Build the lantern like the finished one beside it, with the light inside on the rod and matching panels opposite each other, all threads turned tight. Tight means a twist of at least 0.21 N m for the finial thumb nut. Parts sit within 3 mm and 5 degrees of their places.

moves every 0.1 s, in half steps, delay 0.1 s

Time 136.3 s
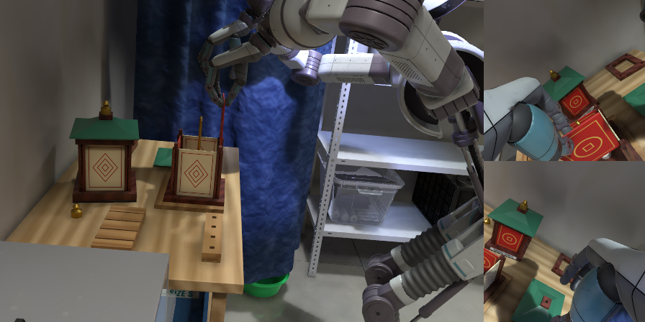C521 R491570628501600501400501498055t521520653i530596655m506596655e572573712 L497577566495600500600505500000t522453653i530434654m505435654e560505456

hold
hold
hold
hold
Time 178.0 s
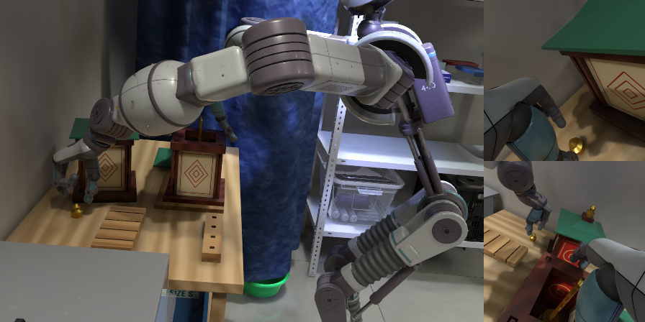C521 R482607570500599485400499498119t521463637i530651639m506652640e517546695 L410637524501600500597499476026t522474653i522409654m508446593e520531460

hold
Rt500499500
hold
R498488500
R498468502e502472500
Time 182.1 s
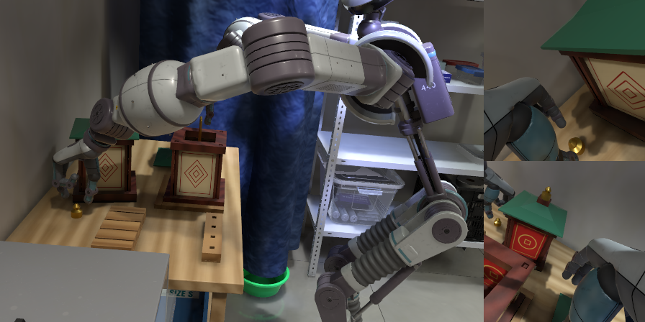C521 R470607612500600494400500496076t521510653i530606655m506606654e536543726 L410637524501600500597499476026t522474653i522409654m508446593e520530460

R474540594506498501500t500511500i500489500m500489500
R475546590506498501500t500509500i500495500m500495500
R476554583506500501500t500502500i500495500m500495500
R482570568506500499500t500502500e528530530
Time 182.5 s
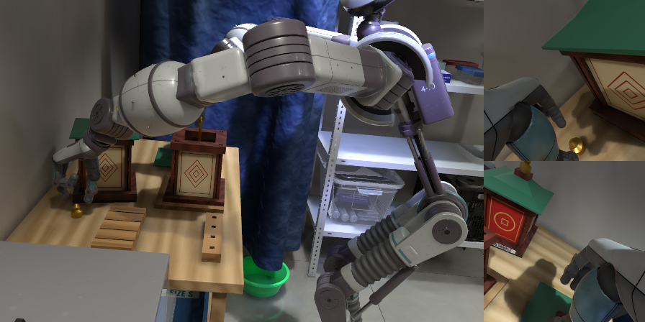C521 R465616630500600498400500494056t521520653i530596655m506597654e544547736 L410636524501600500597499476026t522474653i522409654m508446593e520531460

R489576551504500499500t501500500m500499500e520530521
R492564526t501506499i500495499m500498499
R498546511502498502500t500501500i500500499m500499500
R500524502i500501500
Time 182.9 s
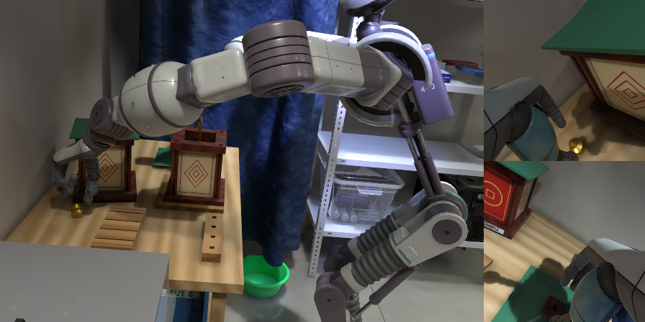C521 R463629637500600500400500494049t522523653i530592654m506594654e547553739 L409637524501600500597499476026t522474653i522409654m508446593e520531460

R500508502502500500500
R500500500
hold
hold
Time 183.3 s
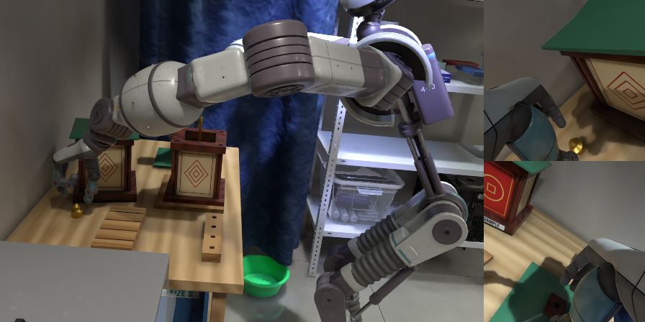C521 R463630638501600501400501494052t522521653i530594655m506594654e547554739 L410637524501600500597499476026t522474653i522409654m508446593e520531460

hold
hold
hold
hold
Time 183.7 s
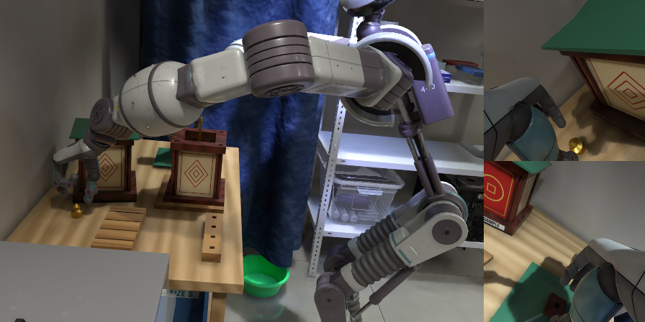C521 R463630638501600501400501494052t522521653i530594655m506594654e547554739 L410637524501600500597499476026t522474653i522409654m508446593e520531460

hold
hold
hold
hold
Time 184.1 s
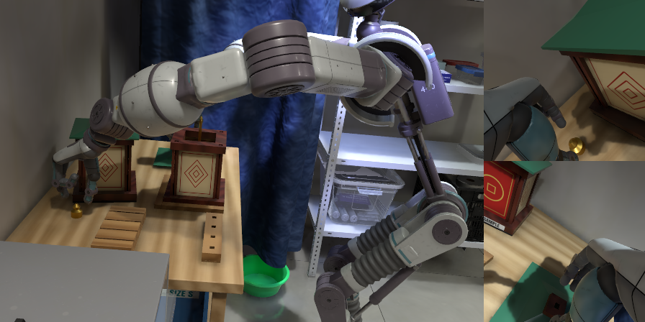C521 R463630638501600501400501494052t522521653i530594655m506594654e547554739 L410637524501600500597499476026t522474653i522409654m508446593e520531460

hold
hold
hold
hold
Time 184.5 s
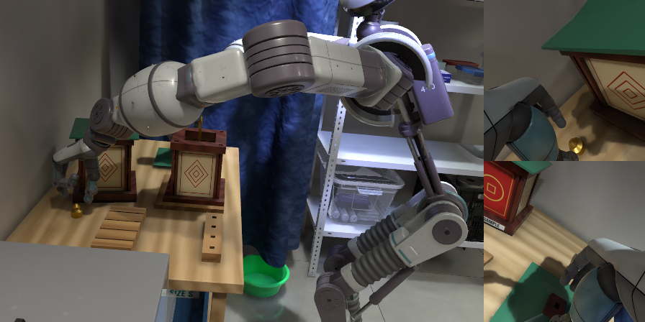C521 R463630638501600501400501494052t522521653i530594655m506594654e547554739 L410637524501600500597499476026t522474653i522409654m508446593e520531460

hold
hold
hold
hold
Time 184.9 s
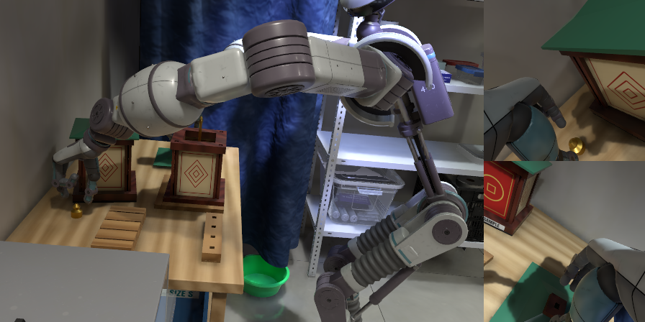C521 R463630638501600501400501494052t522521653i530594655m506594654e547554739 L410637524501600500597499476026t522474653i522409654m508446593e520531460

hold
hold
hold
hold
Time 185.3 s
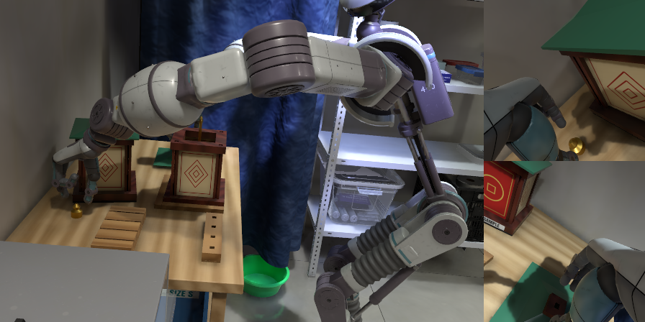C521 R463630638501600501400501494052t522521653i530594655m506594654e547554739 L410637524501600500597499476026t522474653i522409654m508446593e520531460

hold
hold
hold
hold
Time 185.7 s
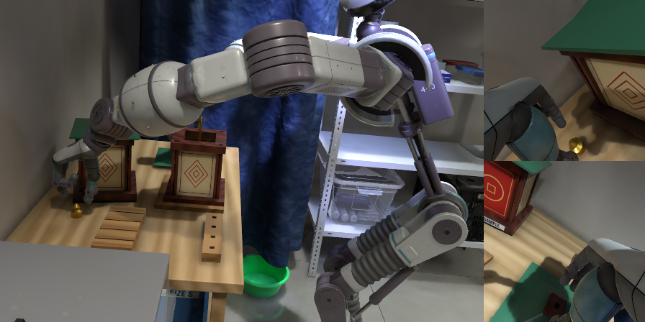C521 R463630638501600501400501494052t522521653i530594655m506594654e547554739 L410637524501600500597499476026t522474653i522409654m508446593e520531460

hold
hold
hold
hold
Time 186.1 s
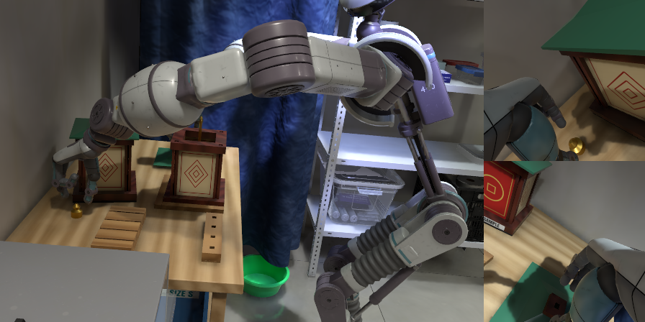C521 R463630638501600501400501494052t522521653i530594655m506594654e547554739 L410637524501600500597499476026t522474653i522409654m508446593e520531460

hold
hold
hold
hold
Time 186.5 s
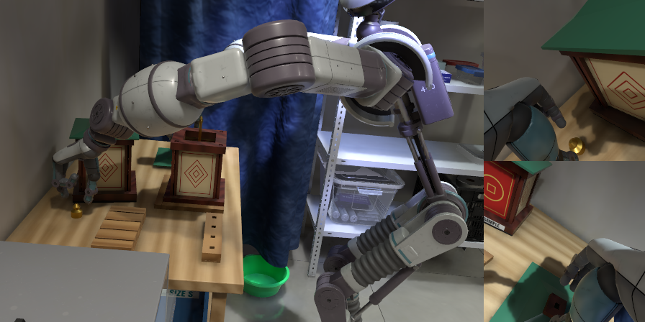C521 R463630638501600501400501494052t522521653i530594655m506594654e547554739 L410637524501600500597499476026t522474653i522409654m508446593e520531460

hold
hold
hold
hold
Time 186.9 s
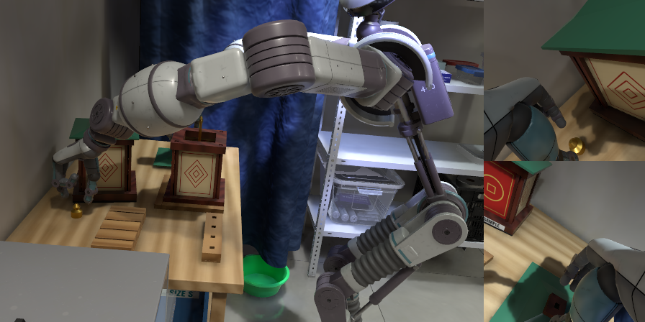C521 R463630638501600501400501494052t522521653i530594655m506594654e547554739 L410637524501600500597499476026t522474653i522409654m508446593e520531460

hold
R500520500
R500540500
R500548502e500526498
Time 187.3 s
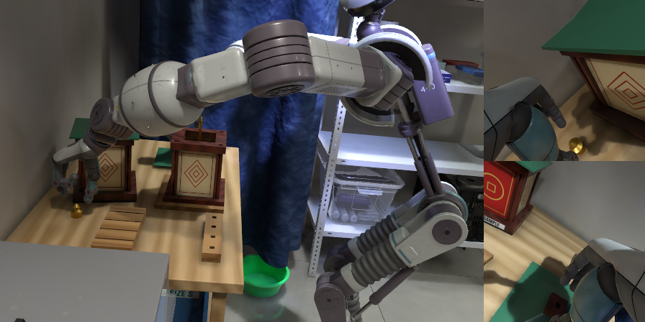C521 R463634637501600501400501494052t522521653i530594655m506594654e546556738 L410637524501600500597499476026t522474653i522409654m508446593e520531460

R498538502e500516498
R500522500
hold
hold
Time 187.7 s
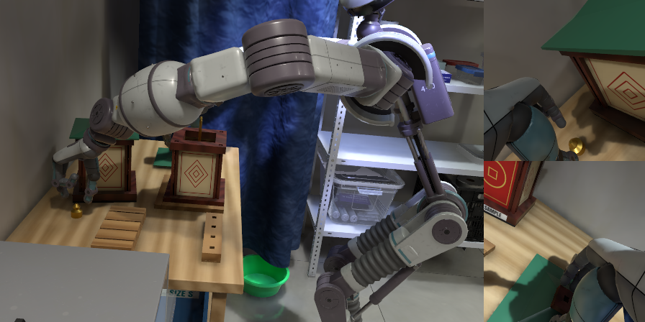C521 R463639638501600501400501494052t521521653i530594655m506594654e546559738 L409637524501600500597499476026t522474653i522409654m508446593e520531460

Rt500502500i500498500m500498500
Rt500505500i500495500m500495500
hold
Rt500504500i500495500m500495500
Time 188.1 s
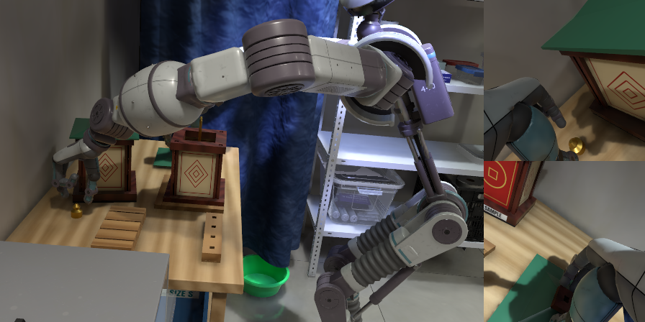C521 R463639638501600501400501494044t522525653i530590655m506590654e546559738 L410637524501600500597499476026t522474653i522409654m508446593e520531460

Rt500504500i500495500m500495500
Ri500495500m500495500
Rt500504500i500495500m500495500
Rt500504500i500495500m500501500
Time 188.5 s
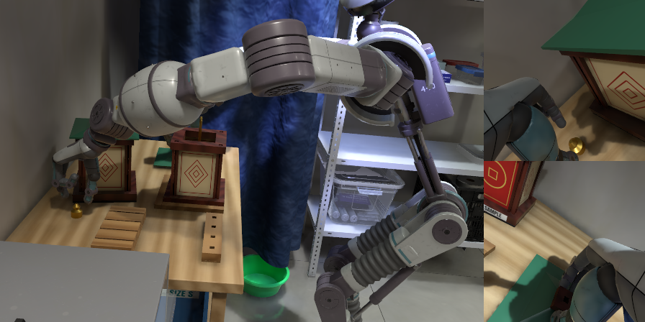C521 R463639638501600501400501494035t522529653i530584655m506584655e546559738 L410637524501600500597499476026t522474653i522409654m508446593e520531460

Rt499500500i500498500
Rt500506499i500496499m500498499
Rt501513497i500492498m500494499
Rt502519495i500489496m500492498
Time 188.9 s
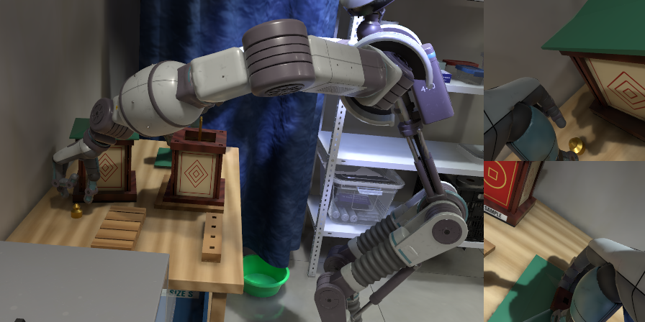C521 R463639638501600501400501494032t521530653i530583655m506583654e546559738 L410637524501600500597499476026t522474653i522409654m508446593e520531460

Ri500489497
Rt501518496i500488497m500493498
hold
hold
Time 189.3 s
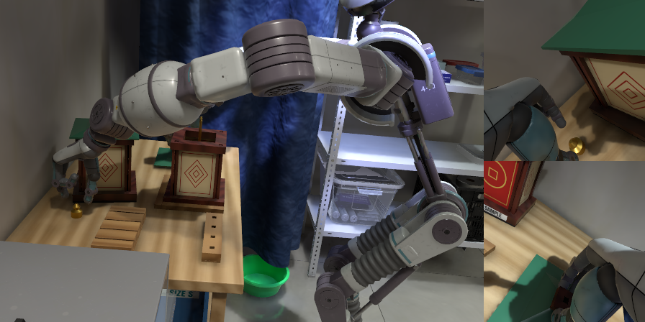C521 R463639638500600501400500494031t522531653i530582654m506583654e546559738 L410637524501600500597499476026t522474653i522409654m508446593e520531460

hold
hold
hold
hold
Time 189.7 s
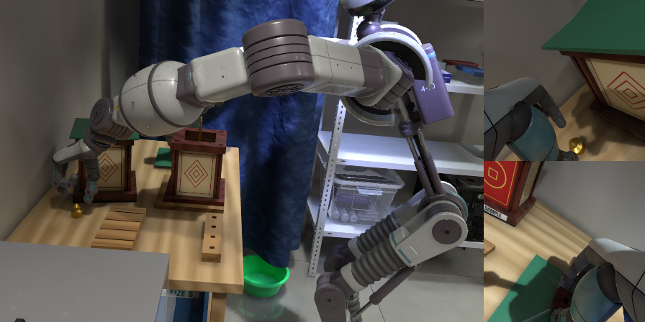C521 R463639638501600501400501494031t522531653i530582654m506582654e546559738 L410637524501600500597499476026t522474653i522409654m508446593e520531460

hold
hold
R500496500
R500476500
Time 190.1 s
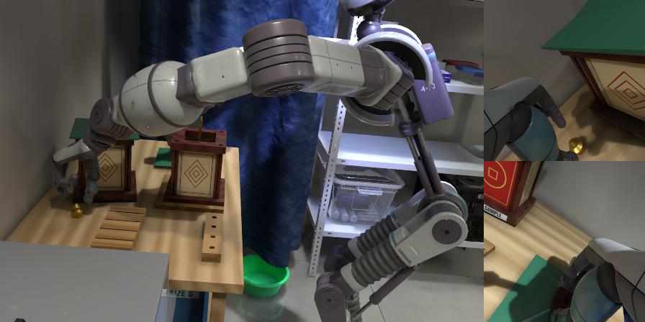C521 R463639638501600501400501494031t522531653i530582654m506582654e546559738 L410637524501600500597499476026t522474653i522409654m508446593e520531460

R500450500
R500418500e503452506
R500398500e505440507
R498384500500502500500e505434503
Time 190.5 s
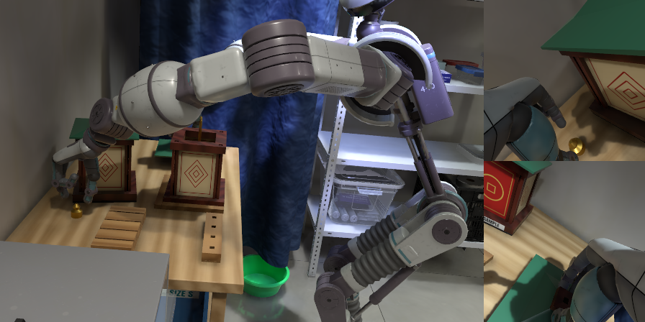C521 R463625638500600501400500494031t522531653i530582654m506583654e547551739 L409637524501600499597499476026t522474653i522409654m508446593e520531460

R500382498e507434503
R500384500e506432499
R500384498e506436497
R501384496500502500500e503438495
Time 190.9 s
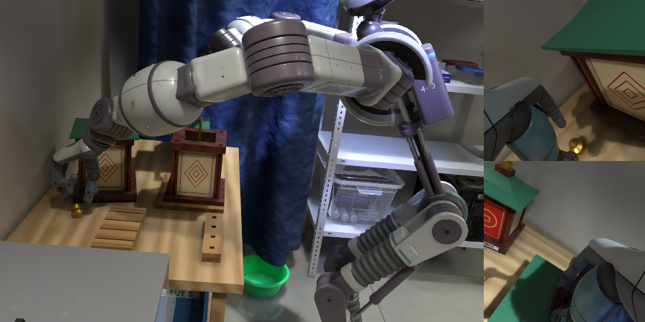C521 R463601638500600501400500495031t522531653i530582654m506583654e549537739 L410637524501600499597499476026t522474653i522409654m508446593e520531460

R504384487e502438489
R510396464e490438475
R515410438
R523440413
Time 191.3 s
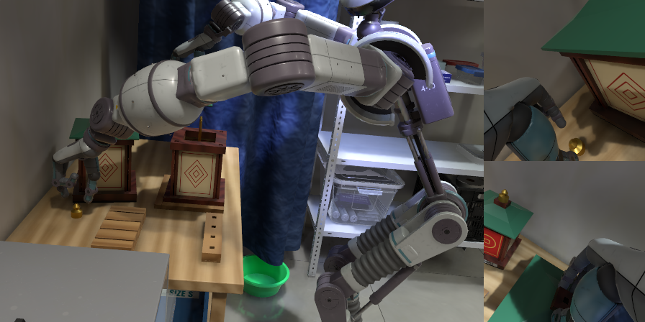C521 R465578629500600500400500496031t522531653i530582654m506583654e547526735 L410637524501600499597499476026t522474653i522409654m508446593e520531460

R526462398502502500500
R529480389e446464426
R529484389e447466420
R531488389e448472416
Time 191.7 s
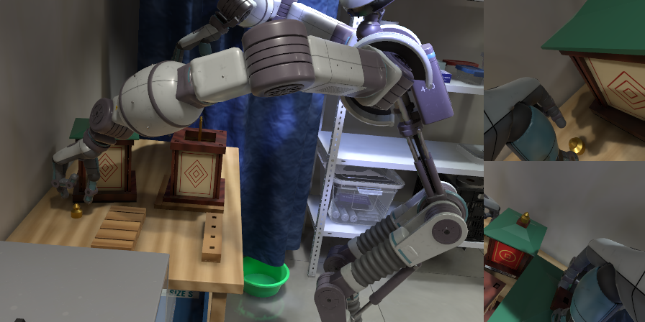C521 R470574610500600501400500497031t522531653i530582654m506583654e536518720 L409637524501600499597499476026t522474653i522409654m508446593e520531460

R533490388e450476412
R530490387498502500500t502518496i499488497e453476409
R529490389e456478404
R529492391e460482403
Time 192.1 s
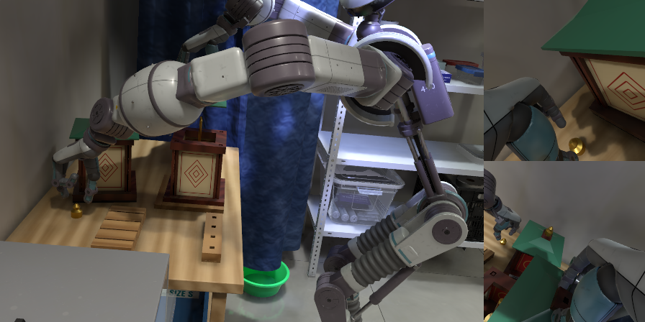C521 R477572587500600501400500498031t522531653i530582655m506582654e527514702 L410637524501600499597499476026t522474653i522409654m508446593e520531460

R527496400500500500500e465486407
R521508423e475492427
R514514453
R507512481
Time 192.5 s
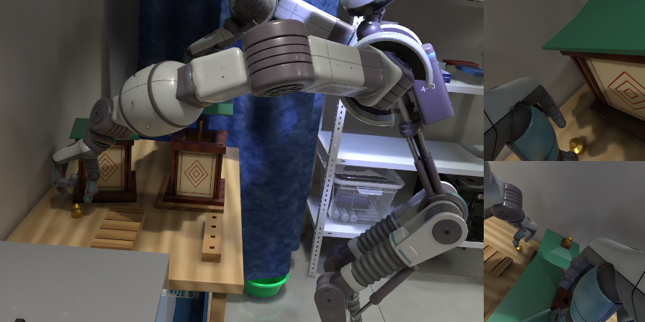C521 R481574570500600501400500498030t522531653i529582655m506582654e521512687 L410637523501600500597499476026t522474653i522409654m508446593e520531460

hold
hold
hold
hold
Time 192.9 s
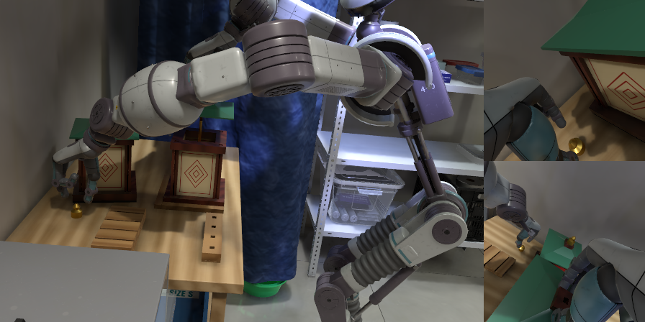C521 R482574570500600501400500498030t522531653i529582655m506582654e521512686 L409637524501600499597499476026t522474653i522409654m508446593e520531460

hold
hold
hold
hold
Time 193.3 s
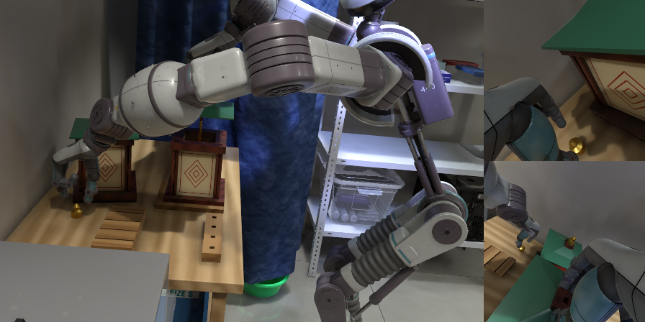C521 R482574570500600501400500498030t522531653i529582655m506582654e521512686 L409637524501600500597499476026t522474653i522409654m508446593e520531460

hold
hold
hold
hold
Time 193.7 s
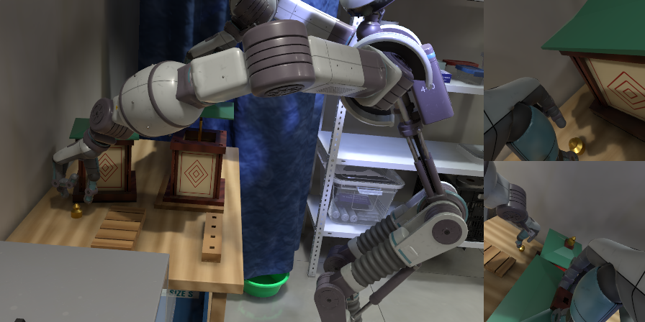C521 R482574570500600501400500498030t522531653i529582655m506582654e521512686 L410637524501600500597499476026t522474653i522409654m508446593e520531460

hold
hold
hold
hold
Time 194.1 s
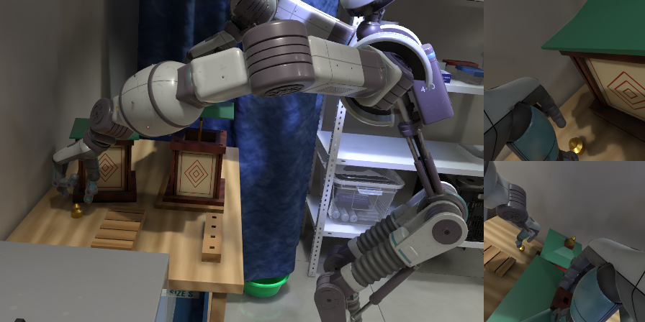C521 R482574570500600501400500498030t522531653i529582655m506582654e521512686 L410637524501600500597499476026t522474653i522409654m508446593e520531460

hold
hold
hold
hold
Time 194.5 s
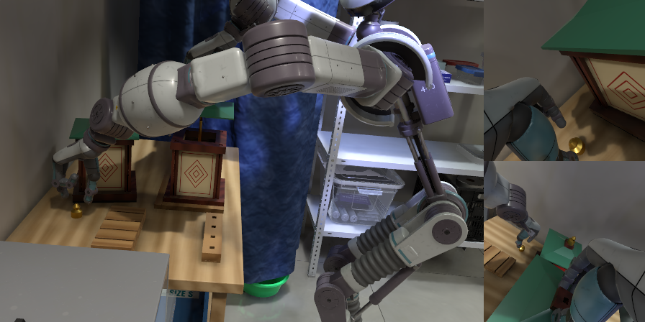C521 R482574570500600501400500498030t522531653i529582655m506582654e521512686 L409637524501600500597499476026t522474653i522409654m508446593e520531460

hold
hold
hold
hold
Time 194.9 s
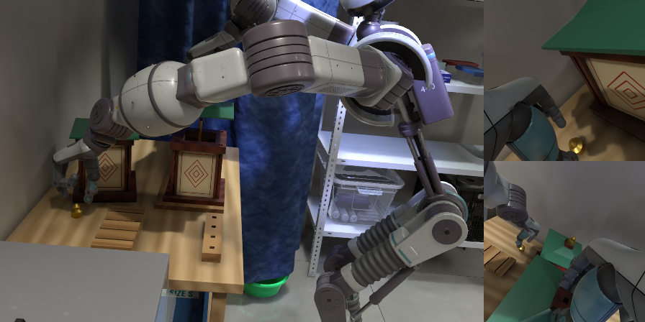C521 R482574570500600501400500498030t522531653i529582655m506582654e521512686 L409637524501600500597499476026t522474653i522409654m508446593e520531460

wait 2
R500500500
R500504500
R500508498
R500512498
R498512500
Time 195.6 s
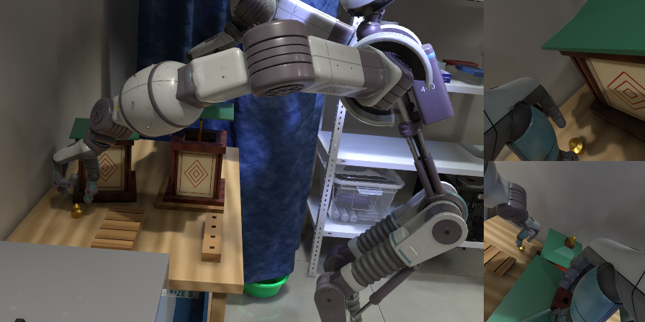C521 R482575570500600501400500498030t522531653i529582655m506582654e520513686 L410637524501600500597499476026t522474653i522409654m508446593e520531460

R498510500502498500500
R500510500
R502510500
R502512500
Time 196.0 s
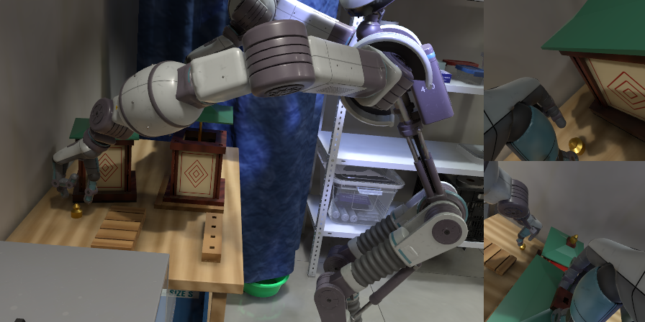C521 R481578570500600502400500497030t522531653i529582655m506582654e520514686 L409637524501600500597499476026t522474653i522409654m508446593e520531460

R500512500
R500510500
Rt500518496
R500500500
